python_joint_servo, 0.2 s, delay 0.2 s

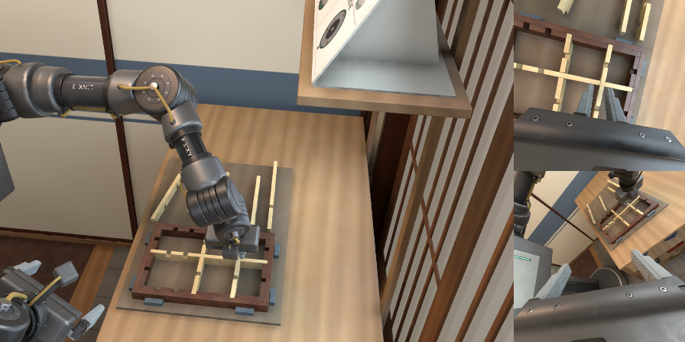R joints 95 38 -73 102 -59 39 -84, 482 -71 1113, -23 78 -59, 93 -1 -38, 110. L joints 102 13 -134 71 -77 18 70, 587 320 865, -12 37 -92, 95 31 0, 22. Torso joints 687. Base. Camera 953 -467 1804, -29 72 -63, 92 40 3
right.servo_j([1.650, 0.663, -1.277, 1.785, -1.032, 0.675, -1.458])
right.gripper.move(0.110)
left.servo_j([1.788, 0.226, -2.344, 1.234, -1.349, 0.315, 1.225])
left.gripper.move(0.022)
torso.move(0.687)
base.move(0.000, 0.000, 0.000)

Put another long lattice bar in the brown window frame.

right.servo_j([1.649, 0.664, -1.277, 1.786, -1.032, 0.675, -1.459])
left.servo_j([1.889, 0.491, -2.307, 1.723, -1.349, 0.131, 1.385])
